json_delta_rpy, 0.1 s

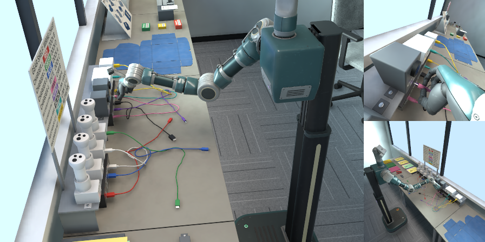R 683 -412 117, 40 1 -92, 3 -100 0, 0, tips 19 35 106, 21 55 108, 7 45 63, -10 43 55, -22 42 51. Base. Camera 497 1341 1168, -5 -82 -57, -99 9 -5

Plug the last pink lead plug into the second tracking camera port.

{"arm": {"thumb": {"thumb_x": 0.0, "thumb_y": -2.0, "thumb_z": 1.0}, "index": {"index_x": -0.3, "index_y": 2.0, "index_z": 0.1}}}
